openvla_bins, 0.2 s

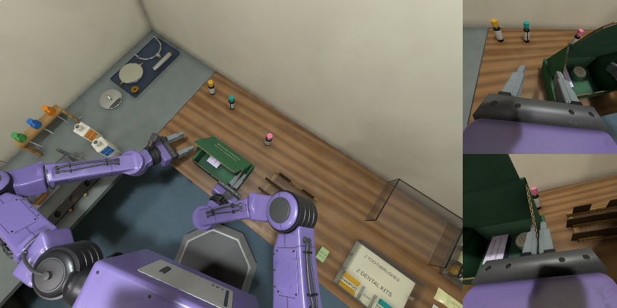R 38 87 877, 59 -61 53, 79 58 -20, 6. L -177 -46 882, 71 -37 60, 60 77 -22, 58. Base. Camera 958, -3 -30 -95

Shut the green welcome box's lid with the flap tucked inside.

128 128 128 128 128 128 10 139 112 121 129 125 156 159 128 128 128
